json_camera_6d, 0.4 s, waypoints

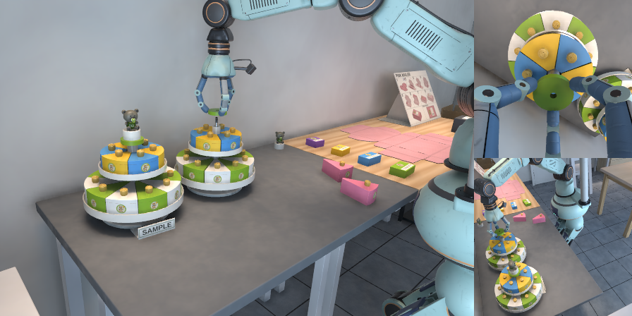R -55 -140 1017, -4 94 34, -62 24 -75, 47, tips 0 -31 146, 28 16 146, -28 16 146. Base. Camera 455, 5 -94 -34
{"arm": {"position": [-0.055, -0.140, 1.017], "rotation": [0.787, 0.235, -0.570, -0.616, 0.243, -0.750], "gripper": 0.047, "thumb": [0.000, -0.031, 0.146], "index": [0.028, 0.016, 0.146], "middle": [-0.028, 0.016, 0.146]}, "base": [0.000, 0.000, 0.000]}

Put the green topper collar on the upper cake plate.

{"arm": {"position": [-0.057, -0.138, 1.017], "rotation": [0.788, 0.238, -0.568, -0.615, 0.239, -0.752], "gripper": 0.033, "thumb": [0.000, -0.021, 0.143], "index": [0.015, 0.009, 0.141], "middle": [-0.014, 0.008, 0.141]}, "base": [0.000, 0.000, 0.000]}
